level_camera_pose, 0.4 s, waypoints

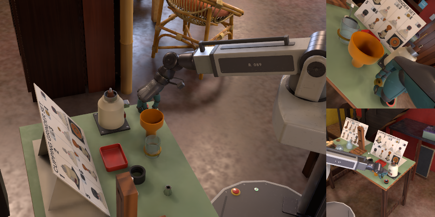R 4 1088 1273, 0 100 -1, -87 0 -50, 15, tips 14 30 122, 24 60 122, 6 60 123, -8 29 63, -17 31 56. Camera 1132, 4 64 77, 100 -6 0
R501772568500600499413500450015t500500500i500500500m500500500r500500500l500500500

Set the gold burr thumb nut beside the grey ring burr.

R501779568500600500410500456000t502517494i498492498m500490496r499500499l501500501
